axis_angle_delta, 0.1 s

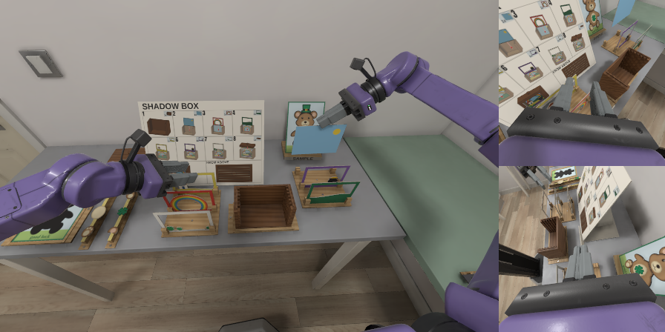R 571 -296 261, 8 77 -63, 99 -11 0, 1. L 489 96 198, 50 -67 -55, -84 -52 -15, 34. Base. Camera 130 -12 560, 70 -11 -71, -15 -99 0

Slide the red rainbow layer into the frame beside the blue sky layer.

right position: -3.2 6.3 0.2; rotation: -0.99 0.16 0.00 1.0; gripper: 0.1
left position: -0.7 0.7 -1.2; rotation: 0.42 0.34 -0.84 12.5
base: 0.0 0.0 0.0
